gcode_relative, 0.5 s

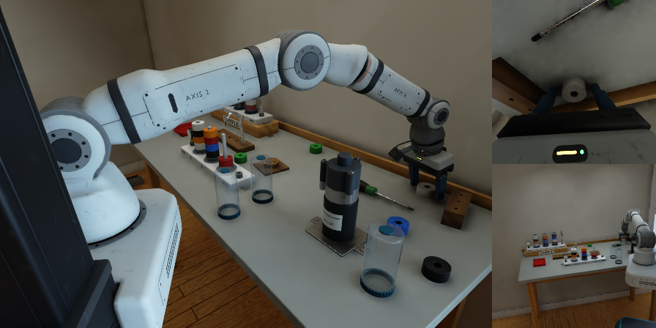R 268 -758 20, 7 -22 -97, 96 27 0, 70. Base. Camera -412 -259 465, 90 -3 -44, -6 -100 -6

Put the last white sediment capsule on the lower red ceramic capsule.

G91 G1 X-0.1 Y-0.4 Z0.0 A-0.3 B0.1 C-0.3 S39.1
